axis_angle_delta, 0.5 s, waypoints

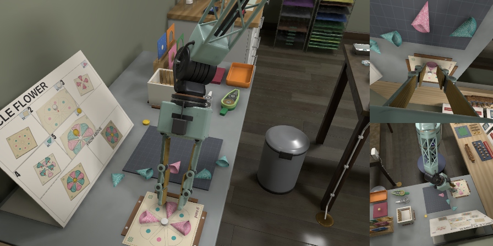R 820 97 34, 0 58 -82, -100 0 0, 38. Camera 656 559 666, 22 -75 -62, -96 -28 1

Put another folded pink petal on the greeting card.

position: 0.0 0.0 -0.1; gripper: 5.3
